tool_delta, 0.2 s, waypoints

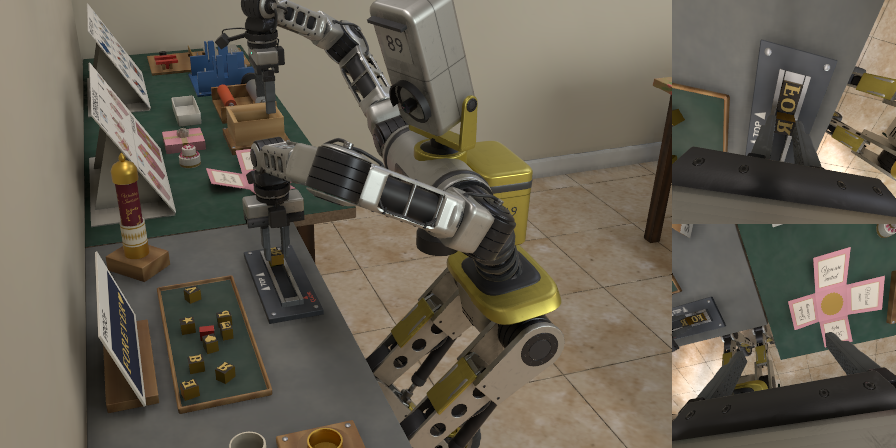R -166 556 1660, 0 100 0, -26 0 97, 110. L -132 770 1350, 0 100 0, 96 0 28, 24. Base. Camera 823, -1 46 89, 100 2 0

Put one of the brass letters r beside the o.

R500500500 L501499503500500500476 B500500500
